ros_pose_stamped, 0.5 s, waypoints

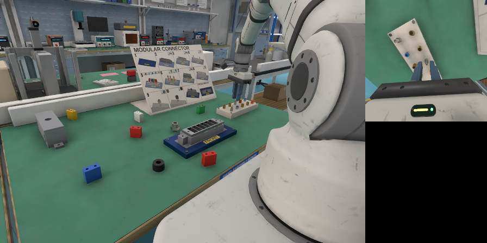R 533 -514 63, 0 0 -100, 94 -33 0, 19. Base. Camera 26 275 346, 67 -61 -42, -66 -75 4
pose: {position: {x: 0.5330, y: -0.5142, z: 0.0627}, orientation: {x: 0.816, y: 0.579, z: 0.001, w: 0.001}}
gripper: {position: 0.0189}
base: {forward: 0.0000, left: 0.0000, turn_left: 0.000}

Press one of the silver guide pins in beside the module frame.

pose: {position: {x: 0.5336, y: -0.5145, z: 0.0491}, orientation: {x: 0.816, y: 0.579, z: 0.001, w: 0.002}}
gripper: {position: 0.0000}
base: {forward: -0.0001, left: 0.0000, turn_left: 0.000}
